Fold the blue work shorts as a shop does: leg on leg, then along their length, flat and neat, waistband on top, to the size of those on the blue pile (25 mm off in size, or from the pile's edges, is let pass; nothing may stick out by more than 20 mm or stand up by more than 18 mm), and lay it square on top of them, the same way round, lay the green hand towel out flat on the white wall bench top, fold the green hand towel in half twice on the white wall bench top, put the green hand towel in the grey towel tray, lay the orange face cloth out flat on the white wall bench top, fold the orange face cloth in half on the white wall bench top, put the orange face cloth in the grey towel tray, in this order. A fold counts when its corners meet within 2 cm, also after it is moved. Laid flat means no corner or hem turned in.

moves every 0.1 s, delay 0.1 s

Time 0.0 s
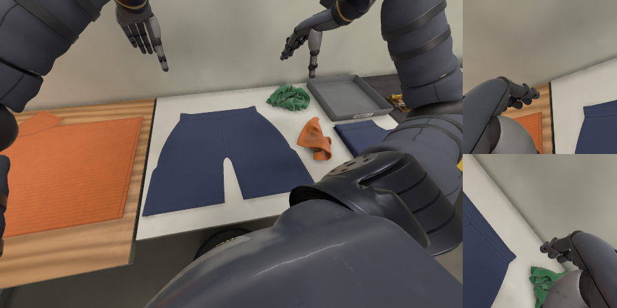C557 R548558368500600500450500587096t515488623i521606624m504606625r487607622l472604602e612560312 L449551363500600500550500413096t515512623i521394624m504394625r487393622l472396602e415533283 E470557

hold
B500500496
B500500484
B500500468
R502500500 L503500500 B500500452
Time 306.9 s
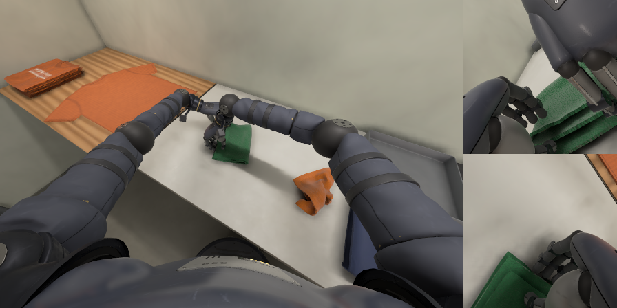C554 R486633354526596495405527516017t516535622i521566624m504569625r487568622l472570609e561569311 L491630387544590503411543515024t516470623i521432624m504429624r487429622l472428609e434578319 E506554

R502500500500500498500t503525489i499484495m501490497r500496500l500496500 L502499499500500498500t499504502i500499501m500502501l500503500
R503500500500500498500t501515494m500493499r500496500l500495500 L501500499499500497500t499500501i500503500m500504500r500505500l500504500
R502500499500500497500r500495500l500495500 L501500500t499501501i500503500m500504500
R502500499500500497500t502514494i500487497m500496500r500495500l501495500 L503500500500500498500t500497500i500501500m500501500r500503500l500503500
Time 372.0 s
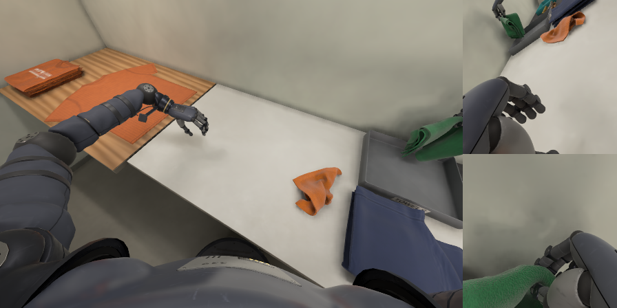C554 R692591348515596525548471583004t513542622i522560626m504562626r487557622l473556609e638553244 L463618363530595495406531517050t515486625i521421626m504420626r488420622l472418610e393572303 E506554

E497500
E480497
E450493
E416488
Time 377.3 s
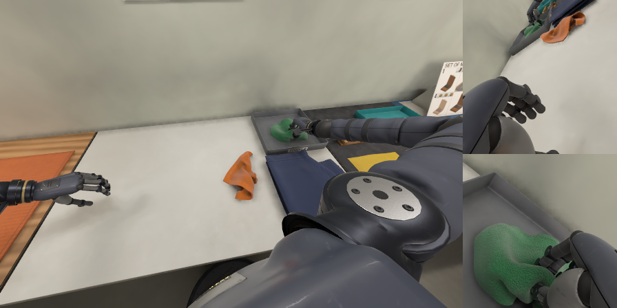C549 R579632401495596529484470594004t513542622i522560626m504562626r487557622l473556609e616550305 L387620307526595516418531452050t515486625i521421626m504420626r488420622l472418610e372573216 E466549

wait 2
R500486501500499500500
R500469504
R499460505501500500500
R498459505502500500500e504489490
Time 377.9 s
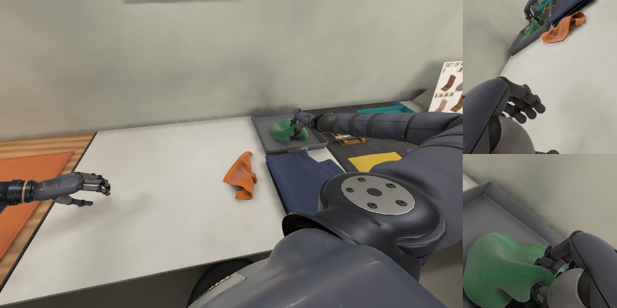C549 R579621402495595530483470594004t513542622i522560626m504562626r487557623l473556609e617545302 L387620307526595516418531452050t515486625i521421626m504420626r488420622l472418610e372573216 E466549

R497459505
R497459506501499501500
R495461504501497501500
R494460503502496501500
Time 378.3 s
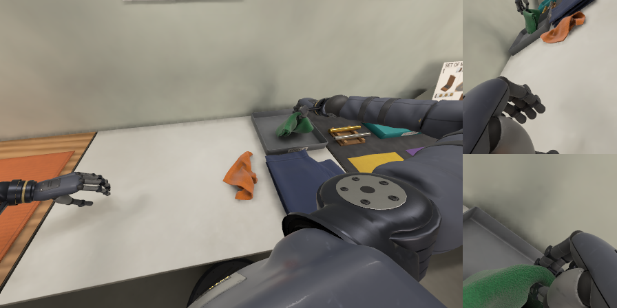C549 R577604405494595531482468593004t513542622i522560626m504562626r487557622l473556609e618540299 L387620307526595516418531452050t515486625i521421626m504420626r488420622l472418610e372573216 E466549

R492460502502496500500
R490461501501497500500
R485464501501496501500
R482467501502494501500
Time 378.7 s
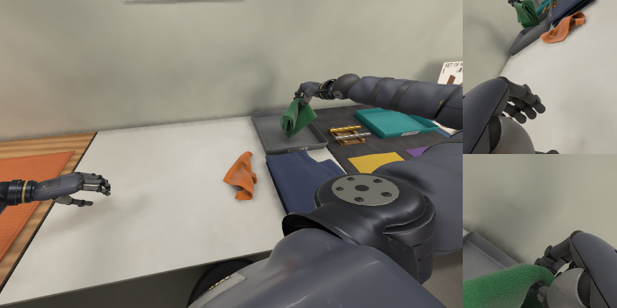C549 R572588406491594533476466591004t514543622i522560626m504562626r487556622l473556609e618536297 L387620307526595516418531452050t515486625i521421626m504420626r488420622l472418610e372573216 E466549

R480477500501491501500
R477486498501488501500
R472491497501486500500
R467492496501485500500
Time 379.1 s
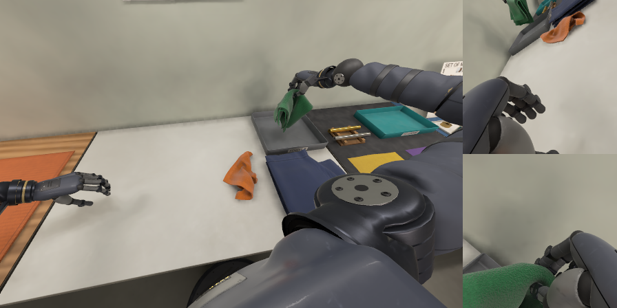C549 R562580405486593532462464585004t514543622i522561626m504562626r487556622l473556609e617537299 L387620307526595516418531452050t515486625i521421626m504420626r488420622l472418610e372573216 E466549

R463493494500486501500
R462495493500487501500
R461495493500488500500
R461496493500489500500
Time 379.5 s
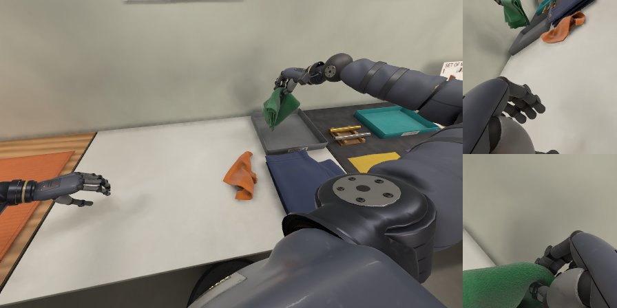C549 R546578402479593529446464576004t515543622i522561626m504562626r487556622l473556609e615542305 L387620307526595516418531452050t515486625i521421626m504420626r488420622l472418610e372573216 E466549

R461496493501489501500
R462497492501489501500
R462498491500489501500
R461499492500489501500
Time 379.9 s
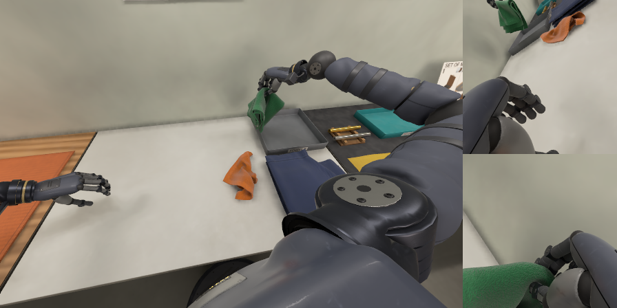C549 R529576399474593526434463566004t515543622i522561626m504562626r487555622l473556609e611547312 L387620307526595516418531452050t515486625i521421626m504420626r488420622l472418610e372573216 E466549

R461500492500488500500
R464500492500489500500
R478500495500493501500
R492499498
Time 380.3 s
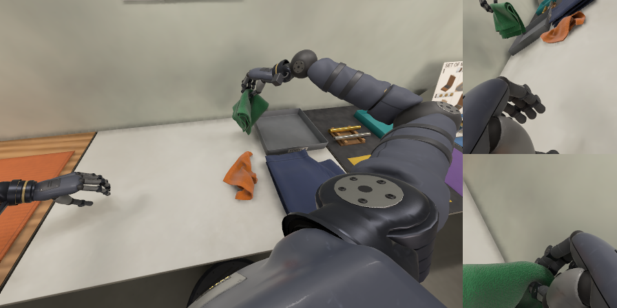C549 R515577395470593522426463556004t515543622i522561626m504561626r487555622l473556609e606553320 L387620307526595516418531452050t515486625i521421626m504420626r488420622l472418610e372573216 E466549

R500499499
hold
hold
hold
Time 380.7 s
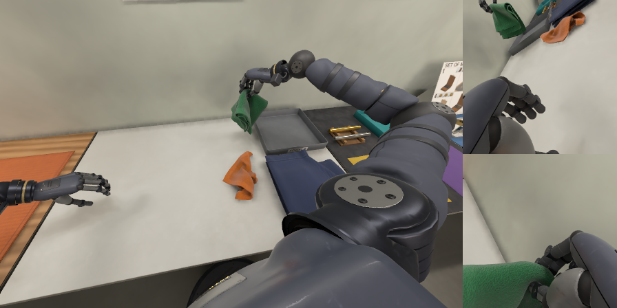C549 R514577395469593522426463555004t515543622i522561626m504561626r487555622l473556609e606553320 L387620307526595516418531452050t515486625i521421626m504420626r488420622l472418610e372573216 E466549

hold
R484500496500495500500
R468501492501491500500
R461502490501489500500
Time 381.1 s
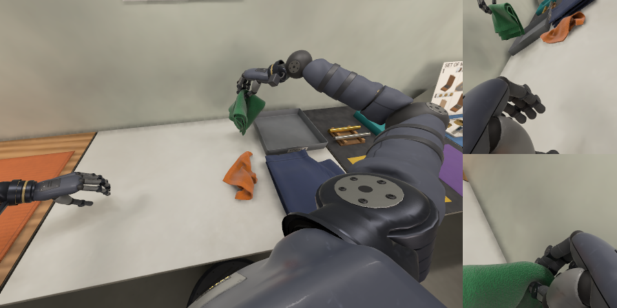C549 R507577394468593520422462550004t516543622i522561626m504561625r487555622l473556609e602556324 L387620307526595516417530452050t515486625i521421626m504420626r488420622l472418610e372573216 E466549

R461502490500489500500
R461502490500490500500i498478491e477511519
R462502490500490501500
R462502489500490501500
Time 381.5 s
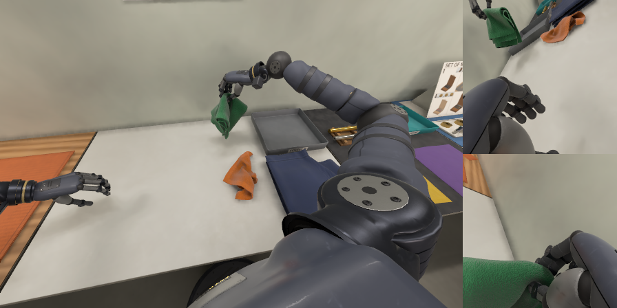C549 R491578389465593515415462537004t516543622i522561626m504561625r487555622l473556609e592561332 L387620307526595516418531452050t515486625i521421626m504420626r488420622l472418610e372573216 E466549

R462503489500490500500
R462504490500490500500
R462504490500490501500
R462503489501490501500
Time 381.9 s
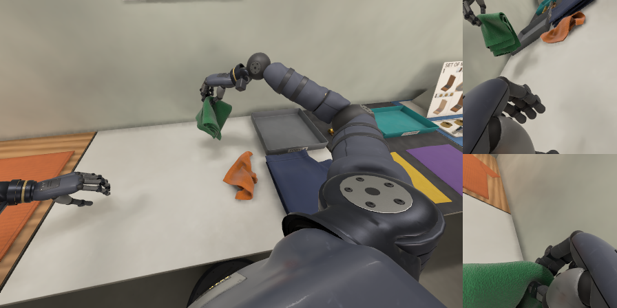C549 R474579384463592509411462524004t516543622i522562626m504561625r487555622l473556609e580566338 L387620307526595516418531452050t515486625i521421626m504420626r488420622l472418610e372573216 E466549

R462503489501489501500
R462504489500489500500
R462504490500489500500
R462504490500491501500e466503509
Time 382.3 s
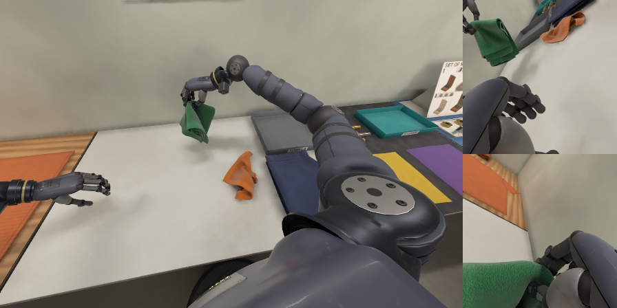C549 R457581380462592503408462509003t517543622i522562626m504561625r487555622l473556609e565570343 L387620307526595516418530452050t515486625i521421626m504420626r488420622l472418610e372573216 E466549

R462504490500493501500e468501507
R462505489500495501500
R462506489500495501500
R462506490501495500500r500499500
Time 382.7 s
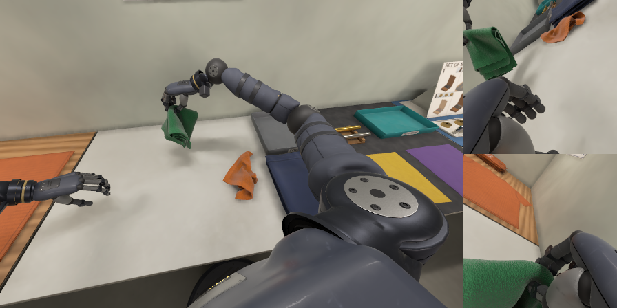C549 R441584375460592499408461501003t517543622i522562626m504561625r487554622l473556609e551571346 L387620307526595516418530452050t515486625i521421626m504420626r488420622l472418610e372573216 E466549

R462506490501495500500
R463507489500495501500
R463509489500495501500
R463509489500495501500
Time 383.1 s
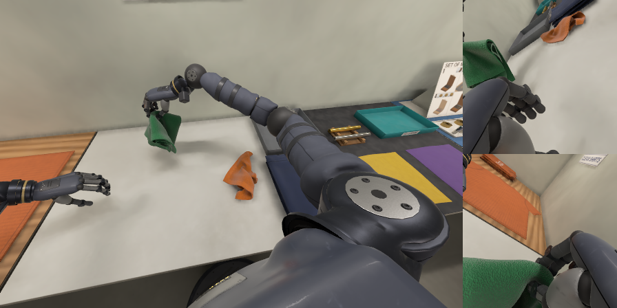C549 R424587371460592496409460493003t517543622i521562626m504560625r487554622l473556609e535573345 L387620307526595516418530452050t515486625i521421626m504420626r488420622l472418610e372573216 E466549

R463509489500494501500
R463510490500494501500
R466510490500494501500e464497491
R479506493
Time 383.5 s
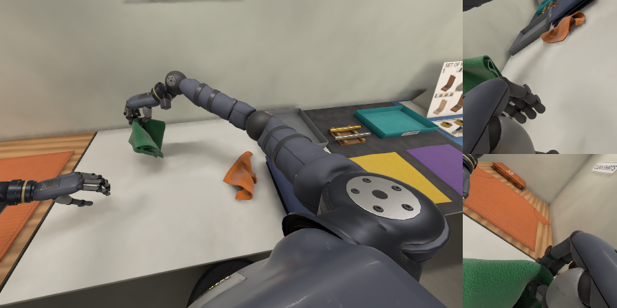C549 R409591366460591492410459485003t517543622i521562626m504560625r487554622l473556609e519573342 L387620307526595516418531452050t515486625i521421626m504420626r488420622l472418610e372573216 E466549

R493501498501499500500
hold
hold
R501500500
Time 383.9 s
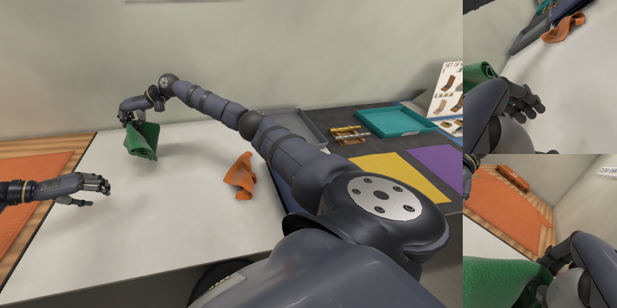C549 R407592365460591493410459484003t517543622i521562626m504560625r487554622l473556609e516572341 L387620307526595516418531452050t515486625i521421626m504420626r488420622l472418610e372573216 E466549

hold
hold
hold
hold
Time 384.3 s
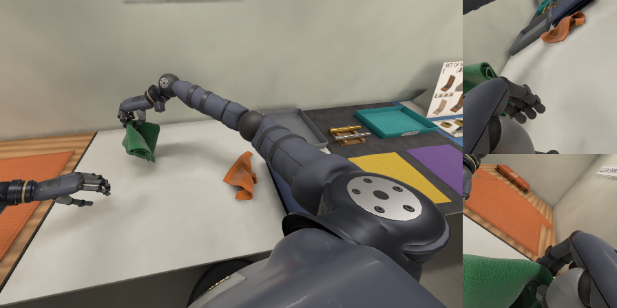C549 R407592365460591493410459484003t518543622i521562626m504560625r487554622l473556609e517573341 L387620307526595516418531452050t515486625i521421626m504420626r488420622l472418610e372573216 E466549

hold
hold
hold
hold
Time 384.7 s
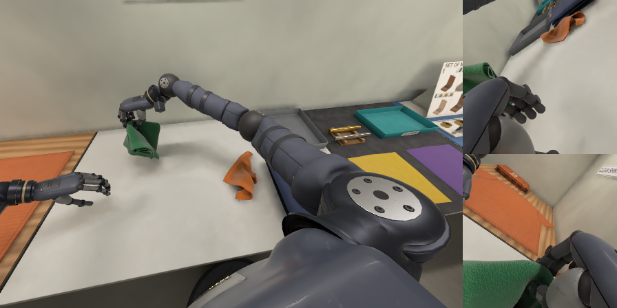C549 R407592365460591493410459484003t518543622i521562626m504560625r487554622l473556609e517573341 L387620307526595516418531452050t515486625i521421626m504420626r488420622l472418610e372573216 E466549

hold
hold
hold
hold
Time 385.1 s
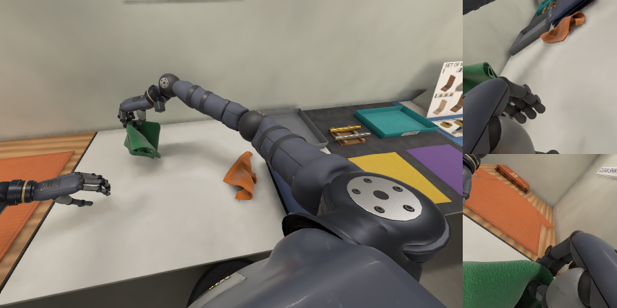C549 R407592365460591493410459484003t517543622i521562626m504560625r487554622l473556609e517573341 L387620307526595516418531452050t515486625i521421626m504420626r488420622l472418610e372573216 E466549

hold
hold
hold
hold
